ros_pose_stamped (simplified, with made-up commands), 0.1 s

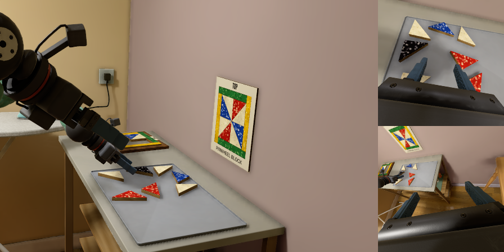R 466 -568 372, 74 32 -60, 31 -94 -12, 110. L 730 48 66, 76 -9 -64, -12 -99 -1, 64. Base. Camera 311 -1188 540, 44 87 -24, 90 -44 7
right_pose: {position: {x: 0.4658, y: -0.5683, z: 0.3719}, orientation: {x: -0.886, y: -0.115, z: -0.432, w: 0.122}}
right_gripper: {position: 0.1100}
left_pose: {position: {x: 0.7302, y: 0.0477, z: 0.0656}, orientation: {x: 0.904, y: -0.056, z: 0.423, w: 0.023}}
left_gripper: {position: 0.0645}
base: {forward: 0.0000, left: 0.0000, turn_left: 0.000}

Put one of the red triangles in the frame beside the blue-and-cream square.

right_pose: {position: {x: 0.4658, y: -0.5680, z: 0.3719}, orientation: {x: -0.886, y: -0.115, z: -0.432, w: 0.122}}
left_pose: {position: {x: 0.7145, y: -0.0014, z: 0.0612}, orientation: {x: 0.902, y: -0.098, z: 0.418, w: 0.046}}
